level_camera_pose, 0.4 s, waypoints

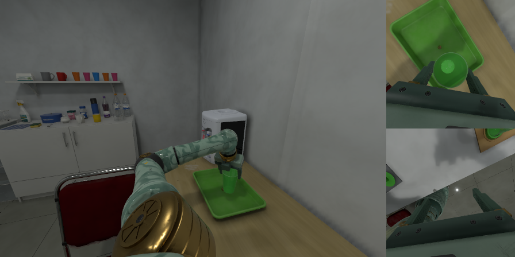R 249 336 -407, 0 100 -1, 5 -1 -100, 102. L 169 401 608, 21 91 35, 86 -1 -50, 73. Base. Head 85 17. Camera 571, 0 29 96, 100 0 0
R562584148500600499505499400102 L542600402521591535586499450073 B500500500 E500500

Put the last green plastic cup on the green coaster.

L553596379526592531578499437071
